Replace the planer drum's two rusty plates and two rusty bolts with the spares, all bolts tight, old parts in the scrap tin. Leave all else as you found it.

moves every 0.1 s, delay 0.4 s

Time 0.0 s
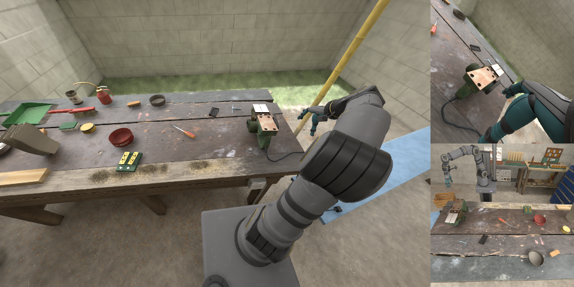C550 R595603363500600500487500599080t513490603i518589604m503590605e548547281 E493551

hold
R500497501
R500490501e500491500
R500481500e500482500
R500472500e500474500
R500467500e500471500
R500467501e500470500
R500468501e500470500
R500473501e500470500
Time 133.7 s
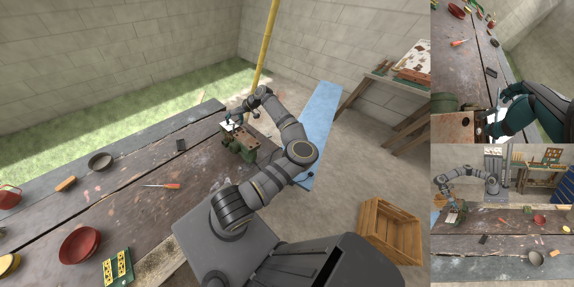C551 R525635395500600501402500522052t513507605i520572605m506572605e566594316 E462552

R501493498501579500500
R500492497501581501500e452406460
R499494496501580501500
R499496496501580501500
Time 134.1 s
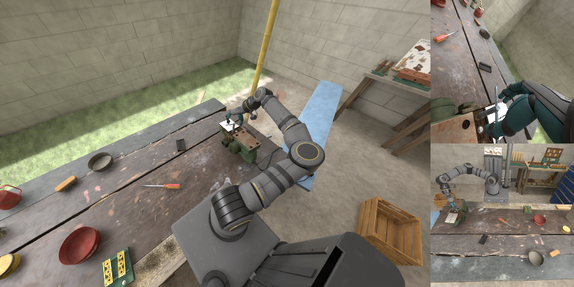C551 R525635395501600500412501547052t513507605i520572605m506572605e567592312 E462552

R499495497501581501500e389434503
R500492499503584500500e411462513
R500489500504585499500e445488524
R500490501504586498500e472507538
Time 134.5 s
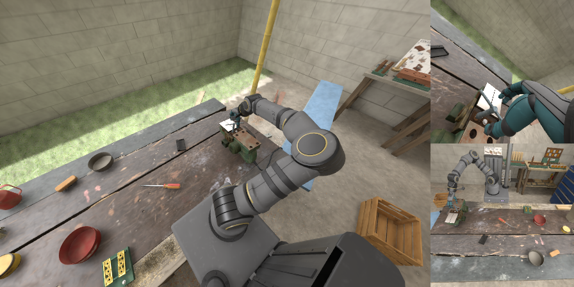C551 R525633395501600498476502597052t513507605i520572605m506572605e558566299 E462552

R499493501503586497500e487520551
R498497500501586497500e492531560
R497500499500586497500
R496503499499586498500
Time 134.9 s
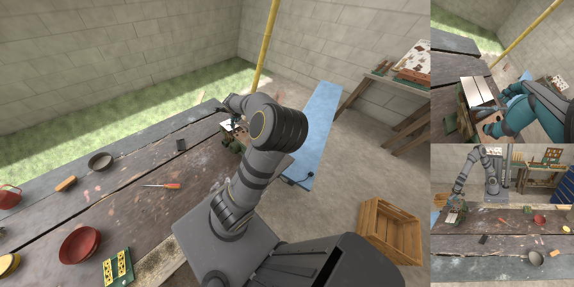C551 R525632393498600497557503582052t513507605i520572605m506572605e530550302 E462552

R495505499498584498500e487552560
R495510498498566499500
R496514498
R498514498498505499500
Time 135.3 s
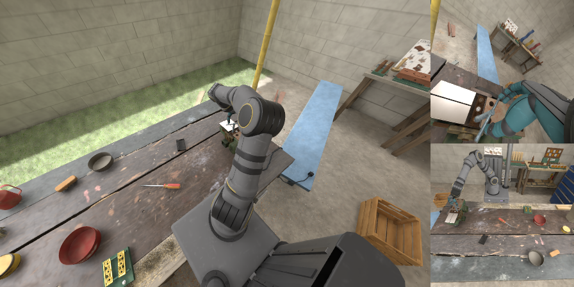C551 R525631394498600502600502506052t513507605i520572605m506572605e527557317 E462552

R500509499499474499500
R501504499499452499500e507473474
R501501499500442500500e510466464
R501500499499437500500
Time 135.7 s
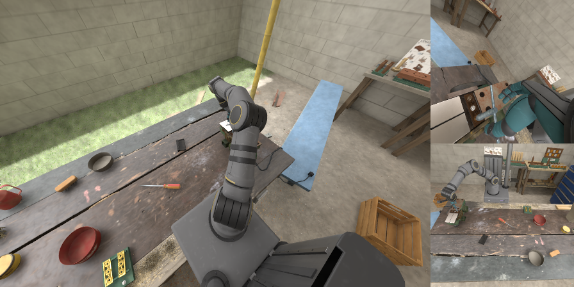C551 R524633394500600501583501444052t513507605i520572605m506572605e523570331 E462552

R501499499500436500500
R501499500500436499500
R501499500500437499500e506473454
R500500500500451499500
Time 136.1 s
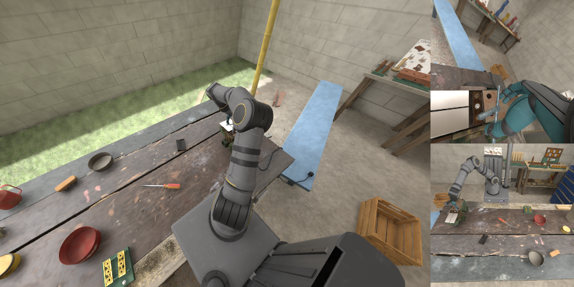C551 R525635394500600501599500485052t513507605i520572605m506572605e525565327 E462552

R500500499
R500500500500486500500
hold
hold
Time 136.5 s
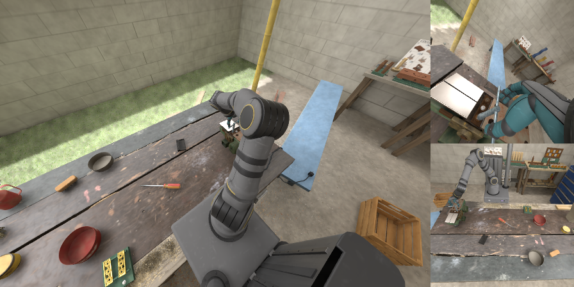C551 R525635394500600500587500549052t513507605i520572605m506572605e527555313 E462552

hold
hold
R499500500500522500500t500505500i500495500m500494500
R498500500500544500500t500511500i500489500m500489500
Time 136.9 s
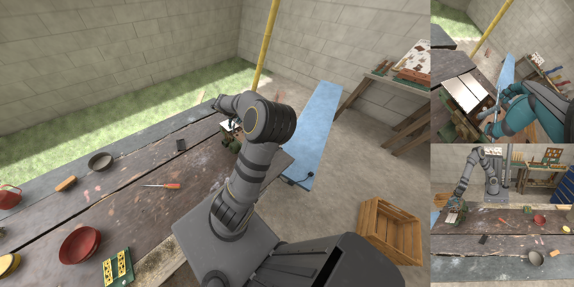C551 R525635394500600500576500565052t513507605i520572605m506572605e528552308 E462552

R497500500500563500500t500511500i500488500m500488500e495527546
R497500500500572500500t500511500i500489500
R497500499499575500500t500503500m500494500
R497501499499572499500t500504500e489542549
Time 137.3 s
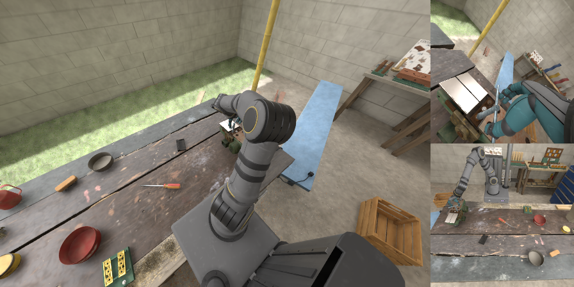C551 R526635394500600500581500558048t513508605i520570606m506569605e528552309 E462552

R496501499499554499500t500500499m500499500
Rt500506499i499497499m500497499
Rt500502500i499500500m500499500
Rt500503500i500499500m500498500
